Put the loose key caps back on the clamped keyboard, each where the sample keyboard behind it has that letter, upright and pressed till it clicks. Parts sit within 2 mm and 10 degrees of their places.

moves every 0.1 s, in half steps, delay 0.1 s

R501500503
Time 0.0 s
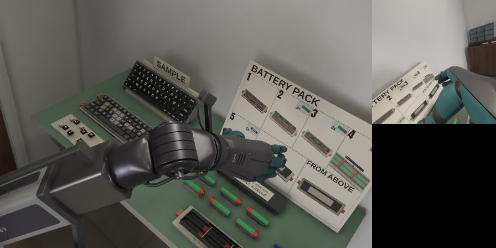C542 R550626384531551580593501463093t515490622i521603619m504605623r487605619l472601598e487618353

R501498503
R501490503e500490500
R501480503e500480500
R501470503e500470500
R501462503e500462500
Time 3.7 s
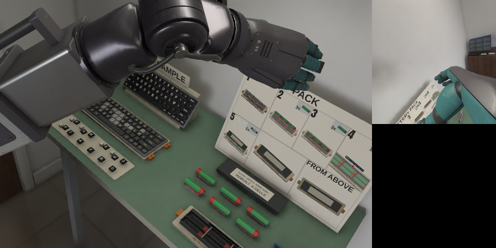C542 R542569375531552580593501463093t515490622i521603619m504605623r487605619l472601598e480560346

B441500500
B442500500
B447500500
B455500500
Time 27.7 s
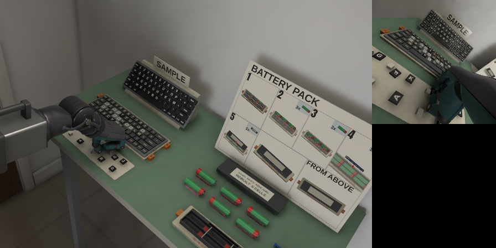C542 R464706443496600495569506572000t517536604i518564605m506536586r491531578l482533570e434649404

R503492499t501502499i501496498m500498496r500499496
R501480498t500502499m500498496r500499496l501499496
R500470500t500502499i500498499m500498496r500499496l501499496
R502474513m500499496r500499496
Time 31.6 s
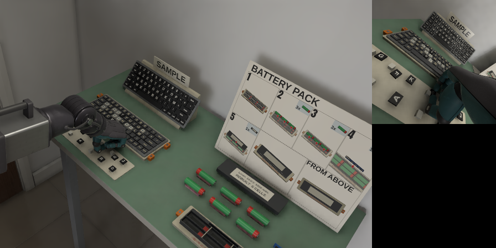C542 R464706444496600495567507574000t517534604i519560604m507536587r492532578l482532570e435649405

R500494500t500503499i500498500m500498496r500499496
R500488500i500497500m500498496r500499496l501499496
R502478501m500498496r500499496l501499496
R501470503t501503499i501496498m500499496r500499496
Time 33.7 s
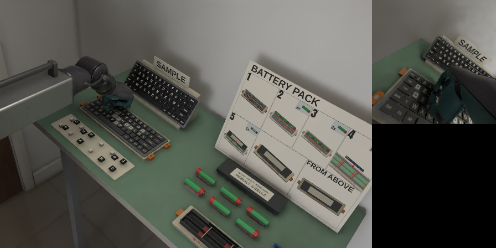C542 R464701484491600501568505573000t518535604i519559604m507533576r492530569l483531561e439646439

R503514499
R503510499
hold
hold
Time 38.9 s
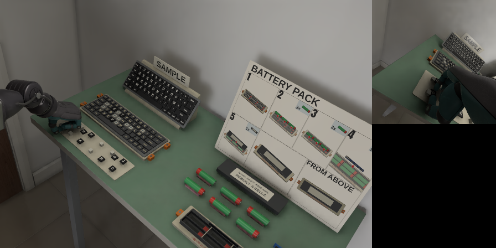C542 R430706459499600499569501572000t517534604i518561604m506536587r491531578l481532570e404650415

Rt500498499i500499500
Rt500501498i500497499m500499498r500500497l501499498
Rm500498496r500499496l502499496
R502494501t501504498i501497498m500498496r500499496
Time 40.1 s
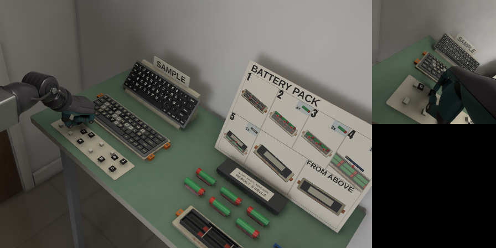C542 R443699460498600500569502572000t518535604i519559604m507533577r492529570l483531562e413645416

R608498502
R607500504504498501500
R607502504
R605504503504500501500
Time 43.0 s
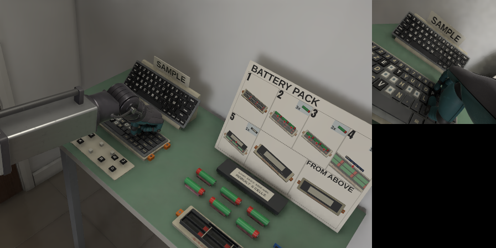C542 R489703462494600503568502573004t518531604i518564605m506535584r492530575l482531567e459648420

R492490493485498514500r499501501l500501502
R489494490487498512500i500499500m500501502r499501501
R492506493r500501501
R499516497r500500501l501500501
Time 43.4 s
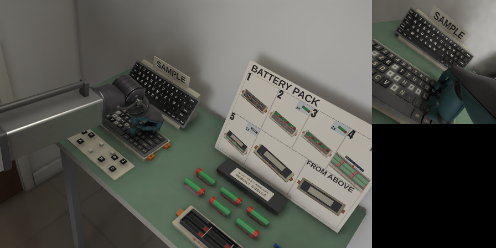C542 R487701460484599493567516573005t518531604i518565605m506535585r491531577l482532569e462644423

R502514501l501500501
hold
R501506498i499501502l500500501
Ri499502502
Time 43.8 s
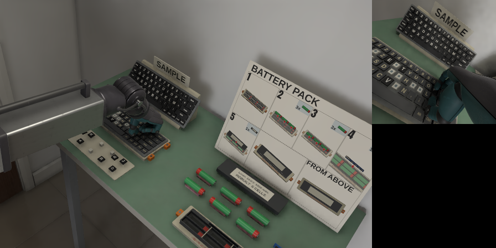C542 R487703460484598493567516573004t518531604i519563603m507536586r491531578l482532570e462645423

Ri499502503
R501504498
R501488498
R499474496i499503503
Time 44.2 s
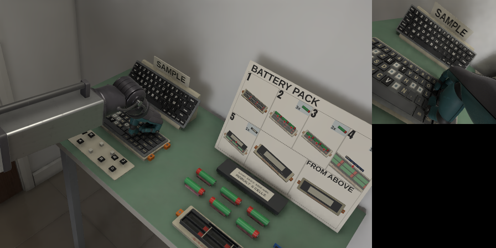C542 R487702460484598493567516573004t517531604i518563604m507536586r491531578l482532570e462645423

R489476483499500497500i500501500
R475486468501500496500i500499499
R462490451503500492500
R453492439503500491500
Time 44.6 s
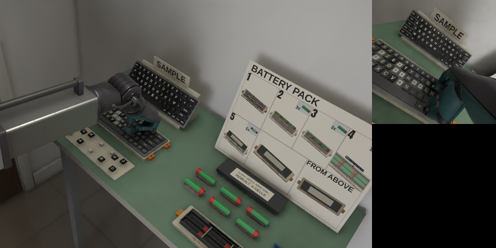C542 R484698456485599493567515573005t517531604i518565606m507536586r491531578l482532570e458642419

R447498433503500491500
R448504431503500491500
R449510433503500491500
R450514436503500491500
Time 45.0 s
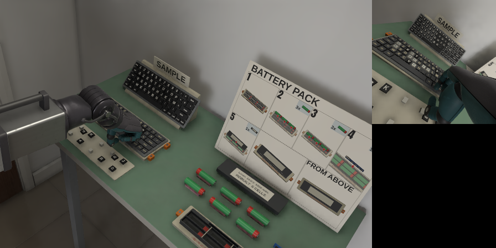C542 R473697442493600496568507573005t518531604i518564605m507536586r491531578l482532570e443642403

R459512448503500492500
R472512460501500496500
R486508480
R498502495500500500500
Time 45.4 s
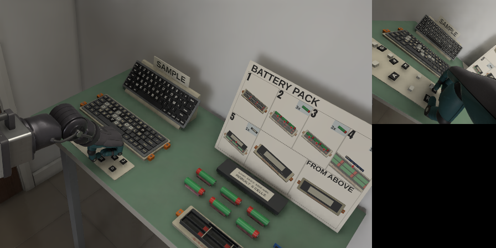C542 R464700430499600499568501573005t518531604i518564605m507536586r491531578l482532570e431645390

hold
hold
R499510502
R497520503
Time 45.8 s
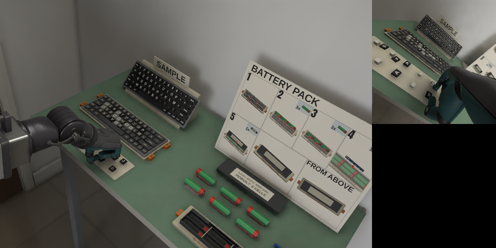C542 R463700429499600499568501573005t518531604i518564605m507536586r491531578l482532570e430645389

R499520504
R501514503
R502508501
hold
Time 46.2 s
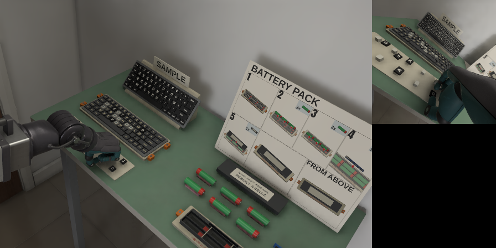C542 R463704430499600499568501573005t518531604i518564605m507536586r491531578l482532570e430648390

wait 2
Rt500504500i501496499
Rt500505500i501495499
Ri501495499
Ri501495499
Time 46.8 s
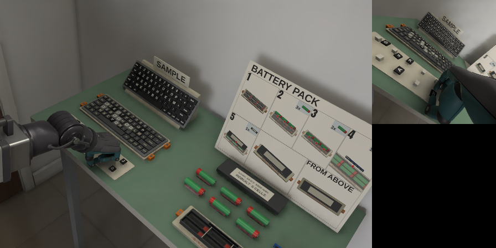C542 R463704430499600499568501573000t518534605i519561605m507536586r491531578l482532570e430648390

Rt500499498i500499499
Rt500501497i500498498m500499496r500499496l501500497
R502500501m500498496l502499496
R502498501t500503499i500497499m500498496r500499496
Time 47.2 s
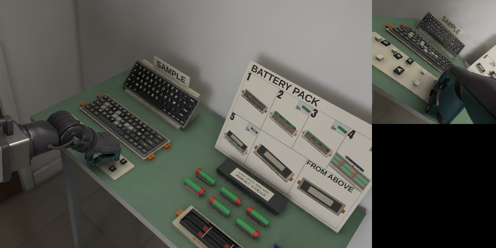C542 R463704430499600499568501573000t517534603i519559604m507536586r491531578l482532570e430648390

R500490500m500498496r500499496l501499496
R500480500m500498496r500499496l501500497
R502478511i501496498m500499496r500499496l501500497
R506486532m500500497r500499496l501500498
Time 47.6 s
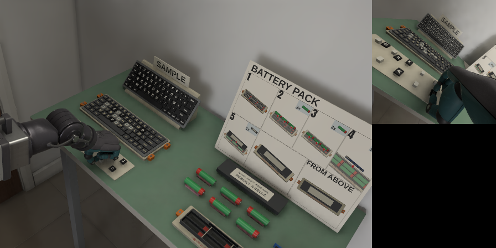C542 R463702430499600499568501573000t518535604i519560604m507533580r492530573l483531564e430646390

R508492556501500503500
R510494575503500503500m500500498r500500497
R510494586
R511494589503500503500
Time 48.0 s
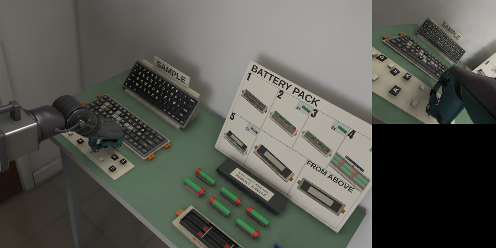C542 R464699441498600500568502573000t518535604i519560604m507533577r492529570l483531562e432644400

R511498591
R511502591504500501500
R509504590506500502500
R509506588
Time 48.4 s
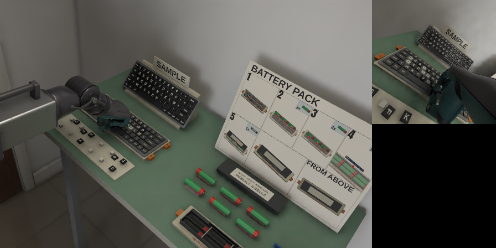C542 R465699461496600501568502573000t518535604i519560604m507533576r492529569l483531561e436644418

R510506580504500501500
R507506564
R505504540504500501500
R503502516
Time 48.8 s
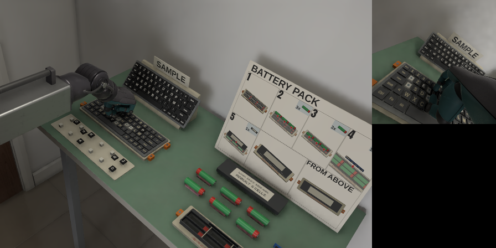C542 R467700479495600503568501573000t518535604i519560604m507533576r492529569l483531561e439646434

hold
R501500498500500500500
R503500499
hold
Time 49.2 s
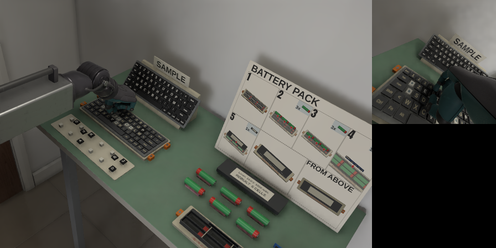C542 R467701481494600504568501573000t518535604i519560604m507533576r492529569l483531561e440647435

R503504499
R501512498
R501514498
hold
hold
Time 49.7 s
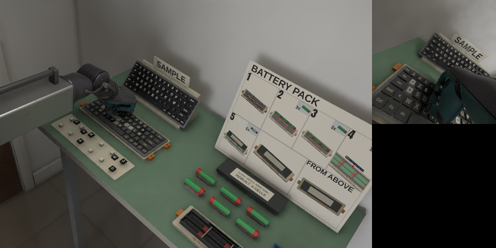C542 R467703481494600504568501573000t518535604i519560604m507533576r492529569l483531561e440648435

hold
Rt500501499i500498499
Rt500500499i500499500r500500501
Rt500499500i500501500r500500501
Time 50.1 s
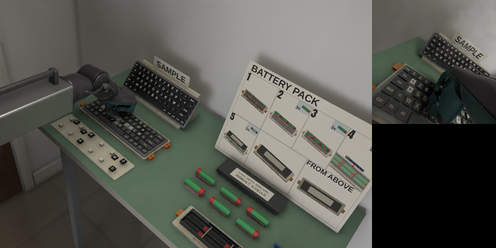C542 R467703481494600504568501573000t518535604i519560604m507533576r492529569l483531561e440648435

Rr500500499
Rt500498500i500502500r500500499
Rt500496501i499504501m500501503r500501503l500500502
Rt500497500m500502507r499502504l499501506
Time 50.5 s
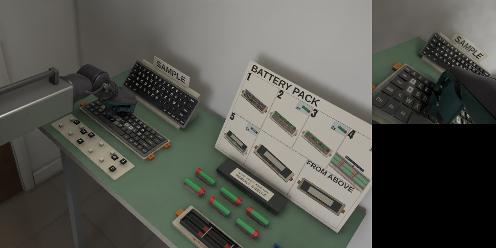C542 R467703481494600504568501573000t518533604i519561604m507533576r492529570l483531562e440648435

Ri499503501m500502507r499501503
Ri500503500r500501503l500501502
Rl500501502
R501498498496500505500i500502500
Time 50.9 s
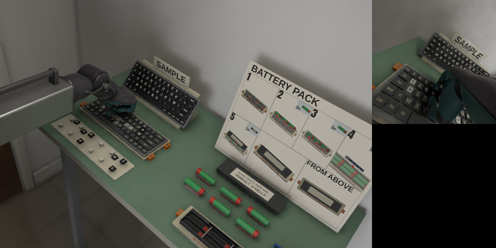C542 R467703481494600504568501573004t518531604i518564605m507535583r492531575l482531566e440648435

R499492497488500511500
R498488495485498514500m500500501
R493490491486498514500i500499500m499501502r499500501l500500502
R493500489490500511500m499501502
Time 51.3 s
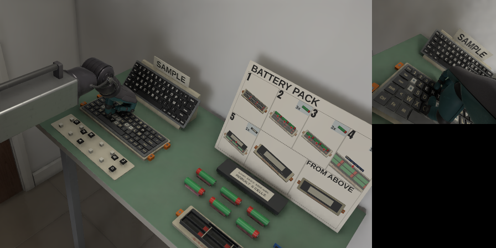C542 R466701479487599495567512573005t518531604i518566605m507535584r492531576l482532568e442645438

R498514493m500501502r500500501
R501516498r500500501l501501502
hold
hold
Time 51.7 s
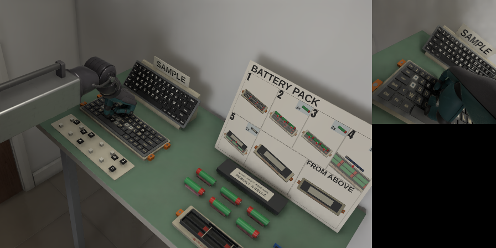C542 R465703478484598492567517572004t518531604i519564603m507536586r491531578l482532570e443645439

R500506500i499501502
hold
R501504498
R501488498i499502503
R497474497
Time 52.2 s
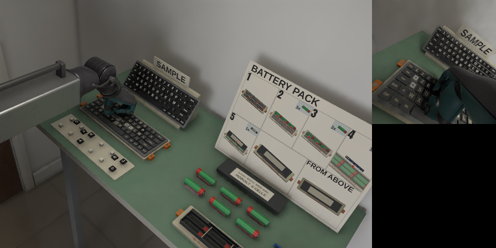C542 R465702478484598492567517572004t518531604i518563604m507536586r491531578l482532570e444645439

R486476485501500496500
R473486469503500492500i500499499
R458492451503500491500
R447496441506502489500
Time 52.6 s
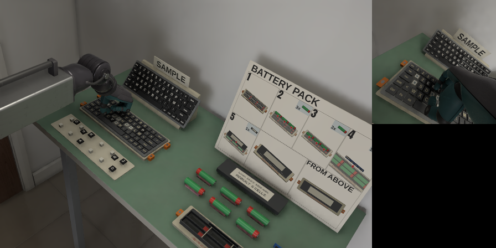C542 R462698475486599493567514572005t518531604i518565606m507536586r491531578l482532570e439642435

R442504437507502487500
R443514438505500487500
R455518448503500491500
R466516463502502494500
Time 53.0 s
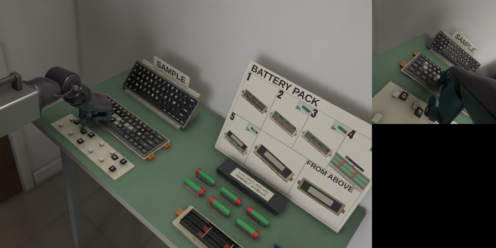C542 R450699462496600498569504572005t518531604i518564605m507536586r491531578l482532570e423644419

R483510481
R498504495499500497500
hold
R502500501
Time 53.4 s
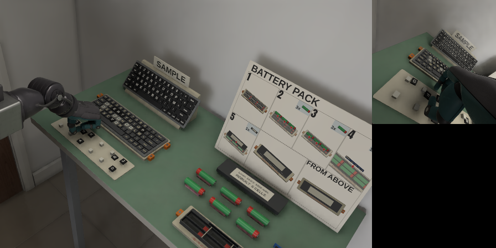C542 R445701456500600499569501572005t518531604i518564605m507536586r491531578l482532570e416646413

R500502500
R499514502
R499524504
R499524502
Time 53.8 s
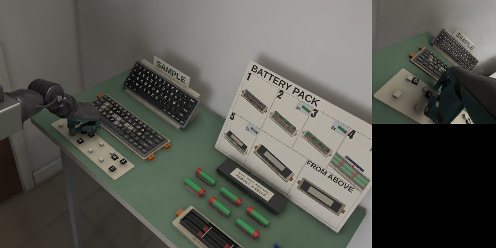C542 R445703457500600499569501572005t518531604i518564605m507536586r491531578l482532570e416647413

R502518501
hold
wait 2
Rt500503500i501497500
Rt500505500i501496500
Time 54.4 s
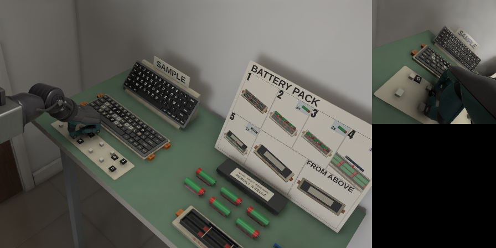C542 R445706457500600499569501572004t518531604i518564605m507536586r491531578l482532570e416650414

Ri501496499
Rt500503500i500495499
Rt500499499i500499499
Rt500501498i500497499m500499497r500499497l501499498
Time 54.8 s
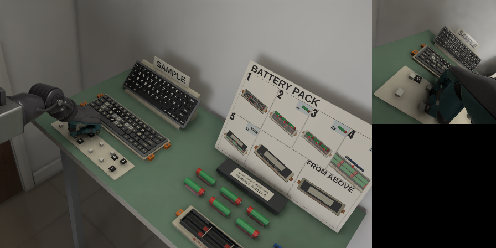C542 R445706457500600499569501572000t517535604i519560604m507536586r491531578l482532570e416650414

R502498501i500498499m500498496r500499496l501499496
R502492501t500503499i500497499m500498496r500499496
R501482498t500503499m500498496r500499496l501499496
R501472498m500498496r500499496l501499496
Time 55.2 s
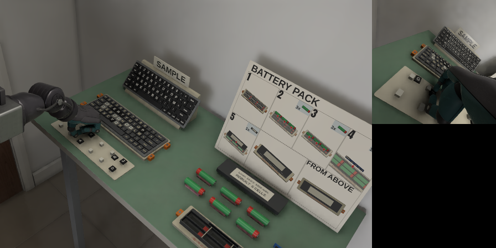C542 R445705457500600499569501572000t518535604i519559604m507535583r491530575l482531567e416649414

R505472504502492501500i501496498m500499496r500499496l501500497
R511484510502480501500m500499496r500499496l501500498
R520492515499466502500
R526494522499452502500
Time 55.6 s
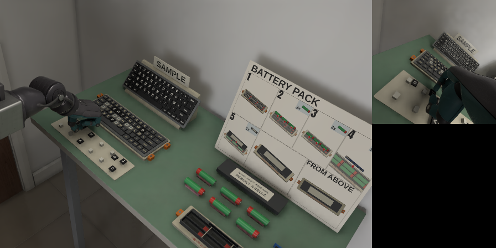C542 R445700458500600499564501577000t518535604i519559604m507533578r492529571l483531562e418645413

R529494525500442500500t500503498m500500499r500500497
R529494525502440501500
R529496525502442501500
R529498525502442501500
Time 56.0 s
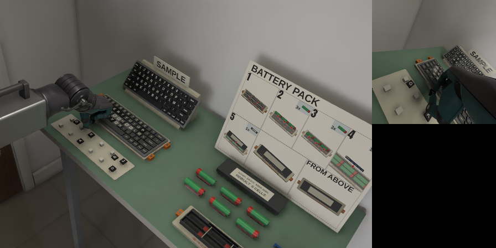C542 R451699463500600498529502596000t518535604i519559604m507533576r492529570l483530561e432644416

R529498525502442501500
R531500526502440501500
R529502525501440503500
R529504525499442502500
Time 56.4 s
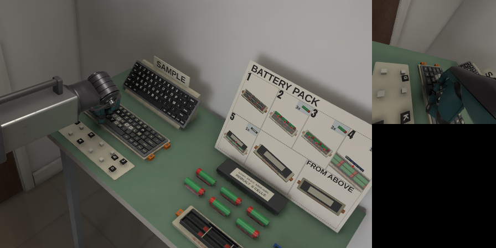C542 R457699469501600499484501599000t518535604i519559604m507533576r492529569l483530561e449645423

R529504525499442502500
R529506525499442502500
R528506523500448500500
R521506518500460500500
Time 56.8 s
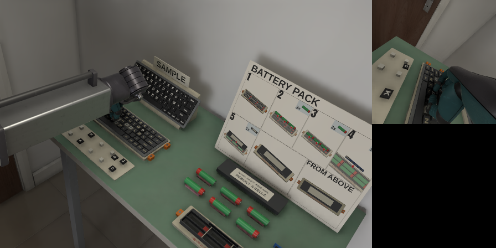C542 R463700475500600499443501582000t518535604i519559604m507533576r492529569l483530561e465646436

R513504511499474502500
R507502505
R504500501500498500500
hold
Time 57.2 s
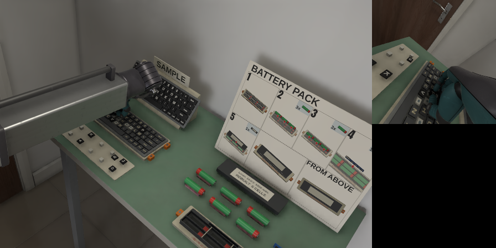C542 R466701477500600499427501568000t518535604i519559604m507533576r492529569l483530561e472647443

hold
R498508499
R497516501
R499512502
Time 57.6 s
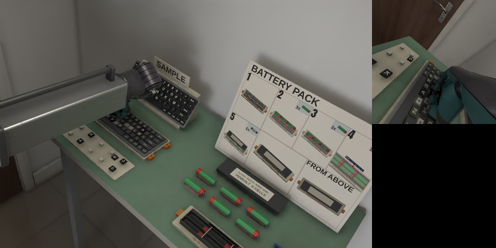C542 R466702478500600499427501568000t518535604i519559604m507533576r492529569l483530561e472647443

R500504500
hold
hold
Rt500502498i500497499l500501500
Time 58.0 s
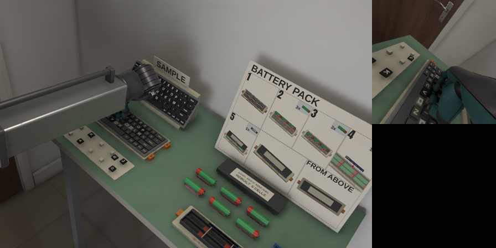C542 R465703478500600499427501568000t518535604i519559604m507533576r492529569l483530561e472649443

Rt500501500i500499500r500500499l500501500
Rt500499500i500501500r500500501l500500501
Rr500500501l500499501
Rt500498500
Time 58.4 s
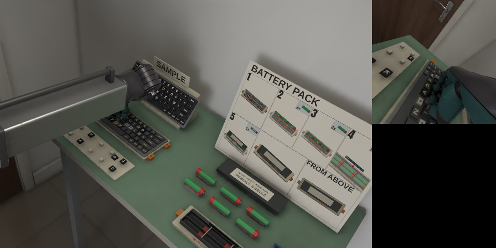C542 R466703478500600499427501568000t518535605i519560604m507533576r492529570l483531561e472649443

Rt500496500i499505501m500501503r500501503l500500504
Rt500497500m500502507r500502504l500501506
Rm500502507r500501503
R503500499499500497500m500501503r500501502
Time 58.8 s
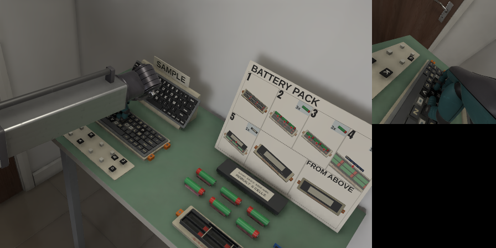C542 R466703478500600499427501568003t518531604i518563605m507534581r492530574l482531566e472648443

R503496497493500491500i500503501m500501502
R504490495486502486500
R507490492484502484500i500501500r499500501l500501501
R510494489488500487500i500499500m499501502r499500502l500501502
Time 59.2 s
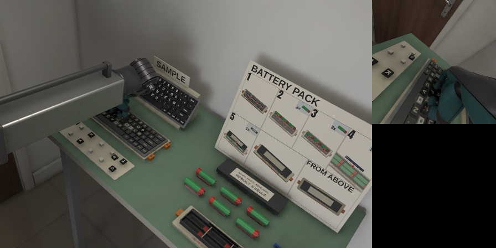C542 R467701477508599492428511568005t518531604i518566605m507535584r492531575l482531567e470646445

R507506492494498494500m499501502l500501502
R503516497m500501502r500500501l500501502
R503514499
Rm500500501l500500502
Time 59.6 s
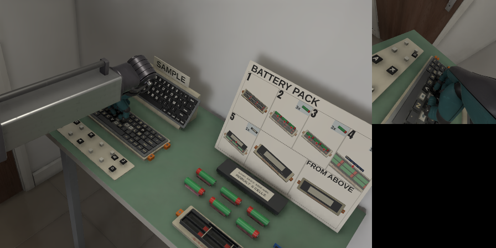C542 R468702475512599489428517567004t518531604i519564604m506536586r491531578l482532569e468645446

Ri499501501
R503508497
R503506497i499501502
R503490497
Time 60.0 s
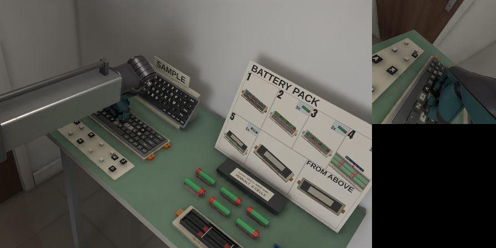C542 R467703475512599489428517567004t518531604i518564603m506536586r491531578l481532570e468645446

R502476494i499502503
R488474481501500503500i500501501
R469482462505500504500i500500499
R452490439506500506500
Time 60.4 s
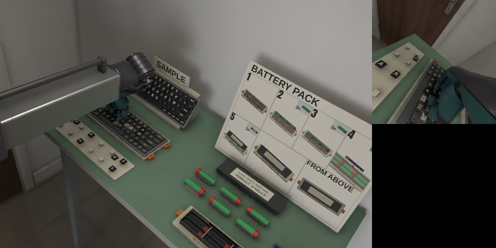C542 R466698472511599489428515567005t518531604i518565606m506536586r491531578l481532570e467642444

R440496422507500509500
R436504416509500512500
R439510419509500512500
R449514433507500509500
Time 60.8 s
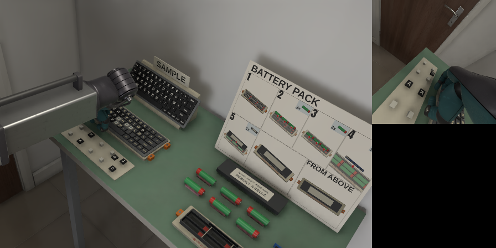C542 R452698456505600496427506568005t518531604i518565605m506536586r491531578l481532570e457642426

R462516451504500506500
R481510474501500504500
R496502492
hold
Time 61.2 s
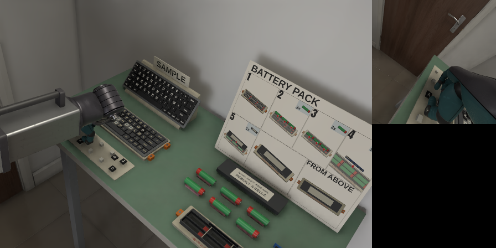C542 R445700447501600499427502568005t518531604i518565605m506536586r491531578l481532570e450646413

hold
R499510497
R498518495
R499518497
